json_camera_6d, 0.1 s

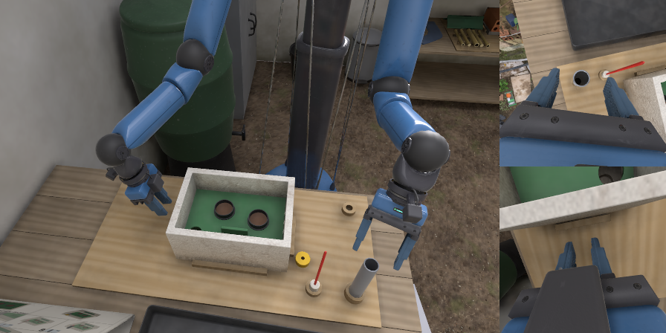R -237 108 906, 33 65 68, -15 75 -65, 28. L 260 175 674, -26 91 33, -86 -37 35, 72. Base. Camera 850, -2 -65 -76
{"right": {"position": [-0.237, 0.108, 0.906], "rotation": [0.933, -0.112, -0.341, -0.146, 0.750, -0.645], "gripper": 0.028}, "left": {"position": [0.260, 0.175, 0.674], "rotation": [-0.441, 0.194, -0.876, -0.859, -0.372, 0.350], "gripper": 0.072}, "base": [0.000, 0.000, 0.000]}

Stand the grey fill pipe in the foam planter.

{"right": {"position": [-0.237, 0.108, 0.906], "rotation": [0.933, -0.112, -0.341, -0.146, 0.750, -0.646], "gripper": 0.028}, "left": {"position": [0.260, 0.181, 0.678], "rotation": [-0.443, 0.194, -0.875, -0.859, -0.372, 0.352], "gripper": 0.062}, "base": [0.000, 0.000, 0.000]}
